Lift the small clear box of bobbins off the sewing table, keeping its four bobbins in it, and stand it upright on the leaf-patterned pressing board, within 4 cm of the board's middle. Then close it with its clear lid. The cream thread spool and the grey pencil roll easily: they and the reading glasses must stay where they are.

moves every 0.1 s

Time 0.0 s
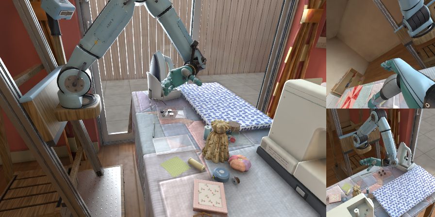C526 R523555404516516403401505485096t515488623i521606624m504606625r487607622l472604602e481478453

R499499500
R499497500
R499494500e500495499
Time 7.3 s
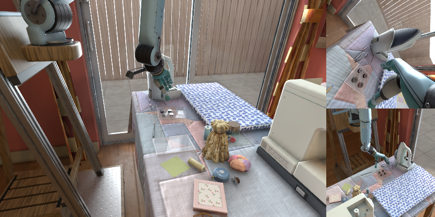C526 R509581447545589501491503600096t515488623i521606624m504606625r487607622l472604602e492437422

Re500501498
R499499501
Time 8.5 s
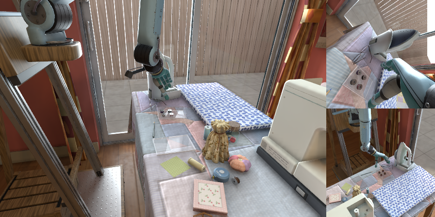C526 R509580448545589503492500600096t515488623i521606624m504606625r487607622l472604602e491437421

R505514501
R509526502
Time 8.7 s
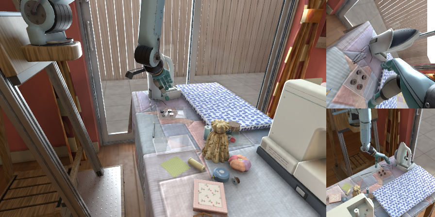C526 R509582448545589503492500600096t515488623i521606624m504606625r487607622l472604602e493439421

R512534502
R513539502
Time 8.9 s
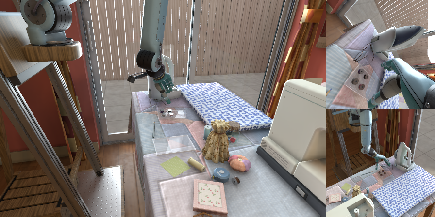C526 R511587449545589503492500600096t515488623i521606624m504606625r487607622l472604602e496444421

R513538502
R510534501
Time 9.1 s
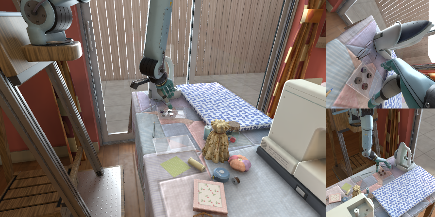C526 R514593449545589503492500600096t515488623i521606624m504606625r487607622l472604602e500451422

R506528501
R503524501
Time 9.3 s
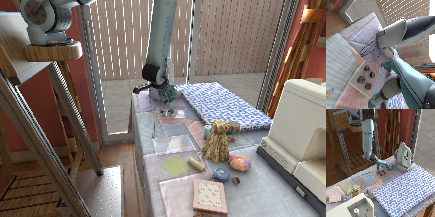C526 R515598449545589503492500600096t515488623i521606624m504606625r487607622l472604602e502456422

R502520501
R501513500
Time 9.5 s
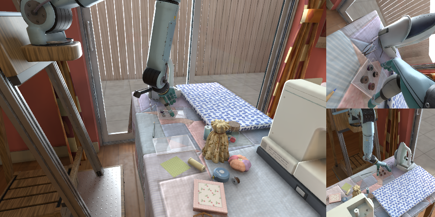C526 R516602449545589503492500600096t515488623i521606624m504606625r487607622l472604602e504460422

hold
hold
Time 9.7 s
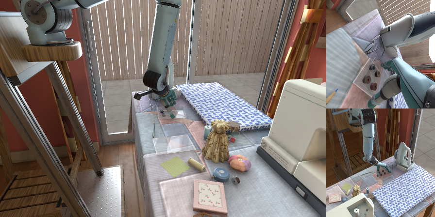C526 R516604449545589503492500600096t515488623i521606624m504606625r487607622l472604602e505461422

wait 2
Rt500503501i500497501m500497500r500497500l500498501
Rt500505501i500495501m500495500r500495500l500497502
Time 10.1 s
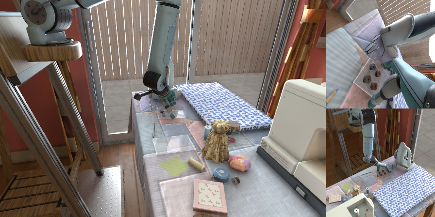C526 R516604449545589503492500600096t515488623i521605624m504606625r488606622l472604602e505462422

Rm500495500r500495500
Rt500504500i500495500m500495500r500495500
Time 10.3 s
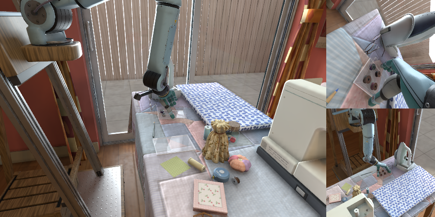C526 R516604449545589503492500600094t515492624i521601625m504602625r488602622l472602604e505462422

Rt500506500i500495500m500495500r500495500l500497502
Rt500506500i500495500m500495500r500495500l500496502
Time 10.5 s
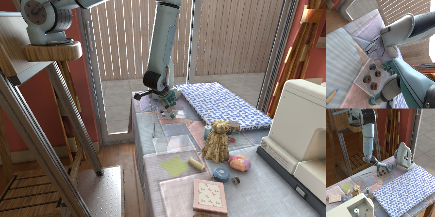C526 R516604449545589503492500600088t515495624i521598625m504599625r488599622l472601604e505462422

Rt500506500i500495500m500495500r500495500
Rt500501500i500499500m500495500r500495500
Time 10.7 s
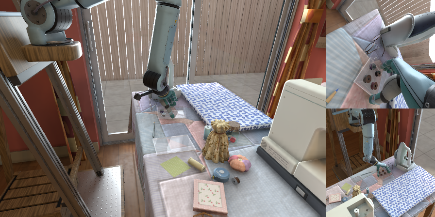C526 R516604449545589503492500600085t515496624i521597625m504597625r488596622l472598606e505462422

Rt500506501i500498501m500499500r500495500l501497502
Rt499510501i500495501m500499500l501495502
